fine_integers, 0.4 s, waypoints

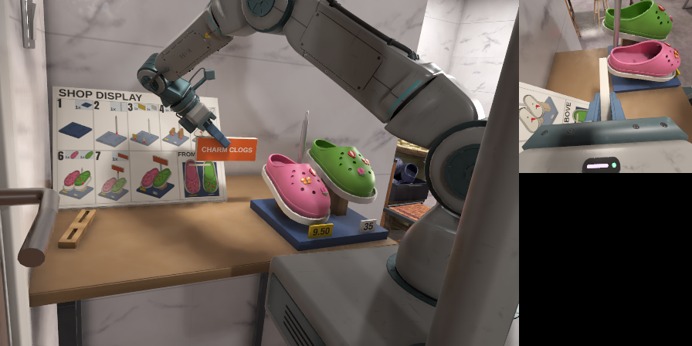R 633 167 975, 4 -74 -67, -100 -6 0, 15. Camera -249 419 1159, 89 -36 -27, -35 -93 11
63280,16659,97530,17864,-16751,7913,1543

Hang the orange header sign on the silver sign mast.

62599,5623,109437,17926,-16600,7946,6
